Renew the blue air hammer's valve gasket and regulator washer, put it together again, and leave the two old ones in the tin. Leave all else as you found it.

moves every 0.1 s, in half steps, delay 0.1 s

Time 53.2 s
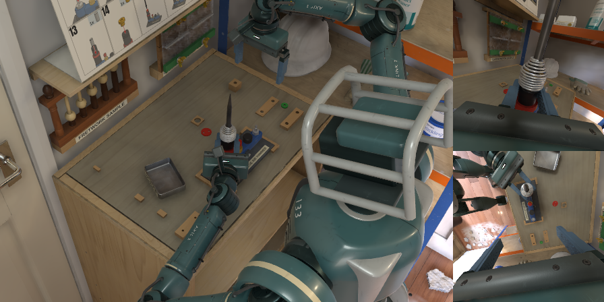C550 R528720504500600500420500560110e597690515 L509767492497509600600501503034e474775371

L487500497501414498500e642572570
L488500495501418498500e631542575
L492500494501434498500
L495500495501458498511
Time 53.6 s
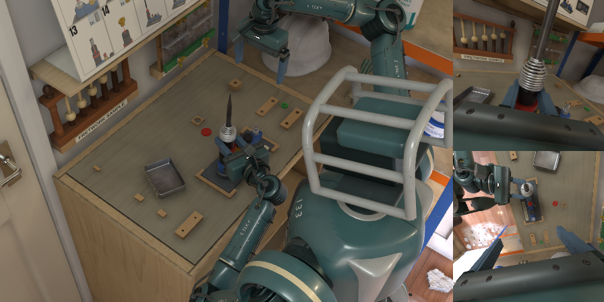C550 R528720504500600500420500560110e597690515 L507767491442509581581501558034e502791385

L500500500501498498500
L505500505499536498500
L508500508500570500500e395484430
L515500509501590502500e357456417
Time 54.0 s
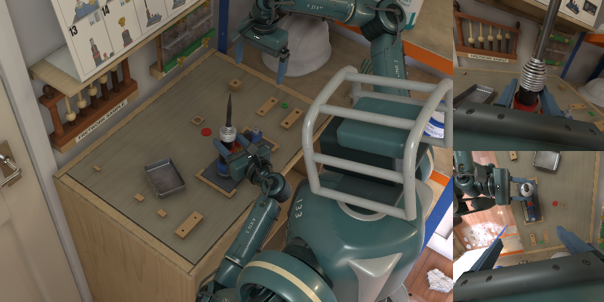C550 R528720504500600500420500560110e597690515 L507767491447509584584500554045e506792386

L517500504501598502500e341420421
L519498501500598500500e348384440
L516498498499592498500e366354469
L512498497499584498500e391332501
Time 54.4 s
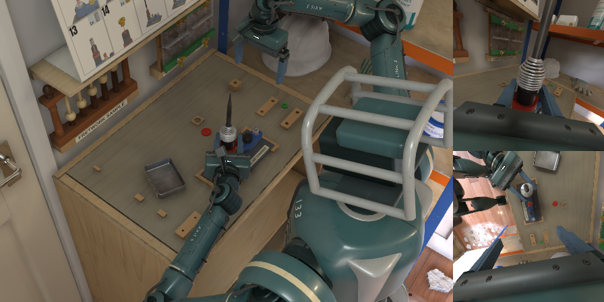C550 R528720504500600500420500560110e597690515 L511767492511509599599501489045e476777372

L509500496499580498500e424328534
L505500495500580500500e460342560
L504502491498582501500
L504500491500578500500
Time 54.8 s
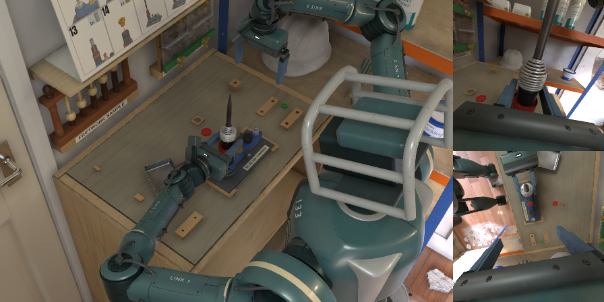C550 R528720504500600500420500560110e597690515 L512766491557508582582500443045e460745377

L505500488500574500500
L507502488500570500500
L505500488500562500500
L504500491500544500480
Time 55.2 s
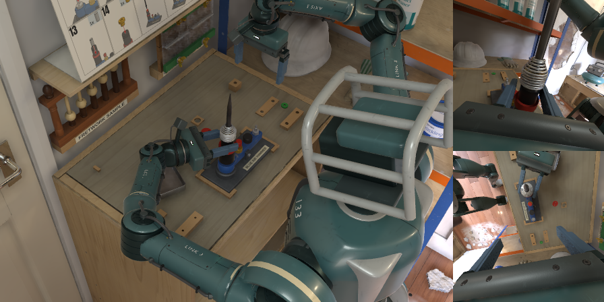C550 R528720504500600500420500560110e597690515 L513766489593508536536500407045e467736396

L501500498500506500500
L499500504500472500500
L494498508500446500500
L494498510500436500500
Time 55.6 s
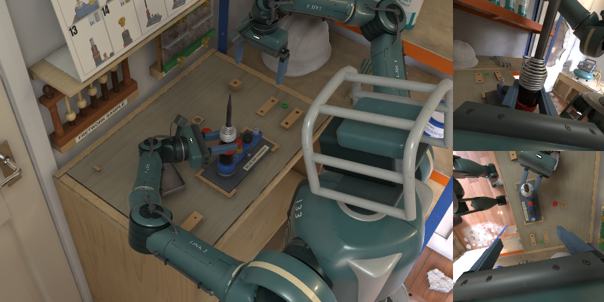C550 R528720504500600500420500560110e597690515 L514766489594508533533500406034e470737401

L492498510500428500500
L492498510500424500500
L492498508500422500500
L493498506498424501500
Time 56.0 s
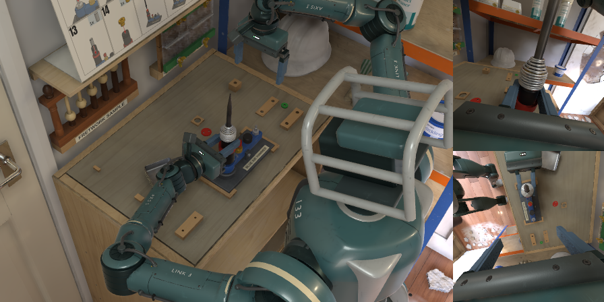C550 R528720504500600500420500560110e597690515 L512767491561508579579501438034e460741380

L493498506498424501500e552652455
L491498504499422498500e589662483
L488498503501420498500e617652511
L488498501501418498500e634628538
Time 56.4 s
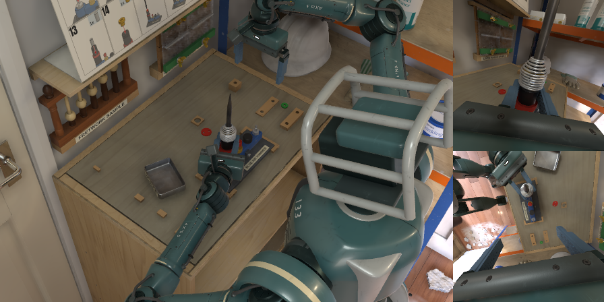C550 R528720504500600500420500560110e597690515 L510767492517509598599501483034e470769370

L487498499501416498500e643598558
L487498497501416498500e642566570
L488498495501424498500e626536571
L492498494501440498500e596514560
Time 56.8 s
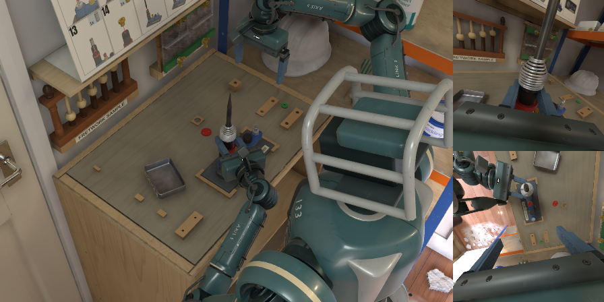C550 R528720504500600500420500560110e597690515 L507767491452509587588501548034e498791381

L497498495502460499500e562502542
L501498498500480500500
L502498499
hold
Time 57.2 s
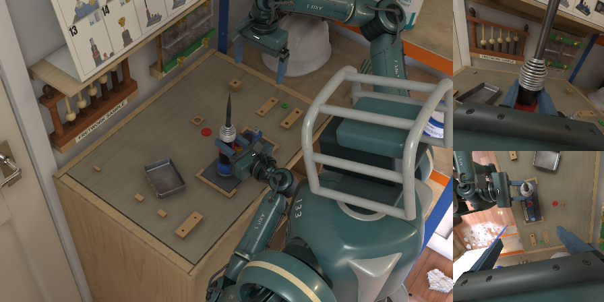C550 R528720504500600500420500560110e597690515 L506767491432509573573501568034e512792390

hold
L502488499
L502482499
L502480499
hold
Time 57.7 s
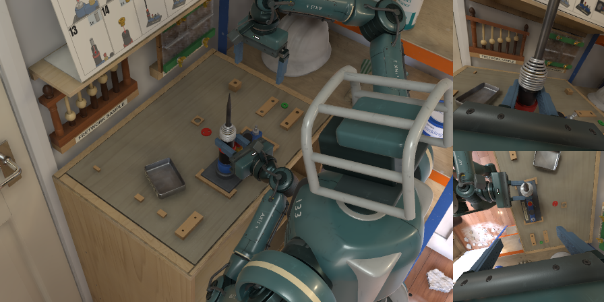C550 R528720504500600500420500560110e597690515 L506767491432509573573500568034e512792390

hold
L500494500
hold
L499494498
L499492498
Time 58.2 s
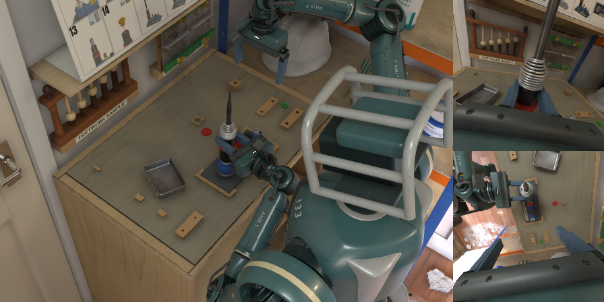C550 R528720504500600500420500560110e597690515 L507765491432509573573500568034e512792391

L499488498
L502480499
L502472499
L502464499
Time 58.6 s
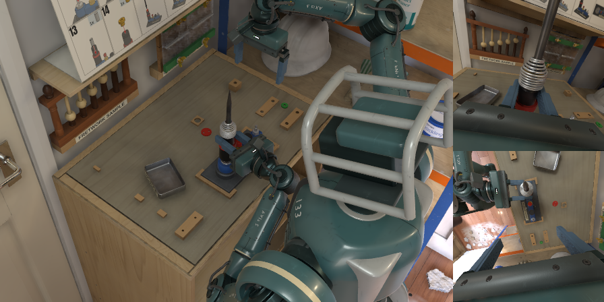C550 R528720504500600500420500560110e597690515 L507763491432509573573500568034e512792391

L500462500
L502464499
L499468498e493490514
R498510499500500500460 L498474492502504501500
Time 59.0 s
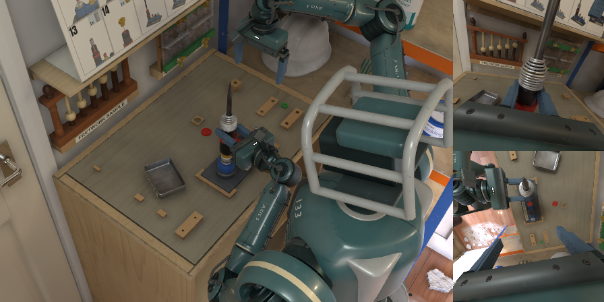C550 R528720504500600500420500560110e597690515 L507757491432509573573500568034e513790394

R493528496500500500460 L494482483502512501500
R487554491500500500460 L487492466500524500500
R480576487 L481494449500536500500
R476592486 L474496432501546502500e407506388
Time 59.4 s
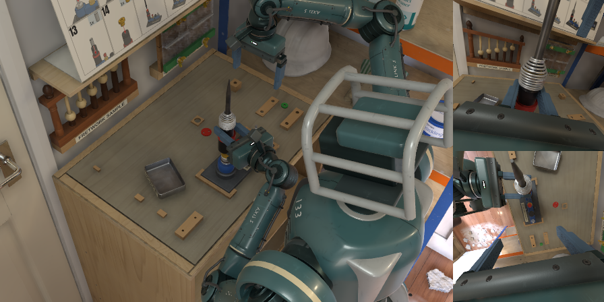C550 R527724504500600500420500560110e596692516 L506753488437509577577500563034e507790391

R473602484 L471496419502554501500e386486356
R472602480500500500460 L471494411502560501500e384464334
R471594475500502500460 L472494410501558502500e391434326
R469584469500500500468 L475494413501556502500e400400330
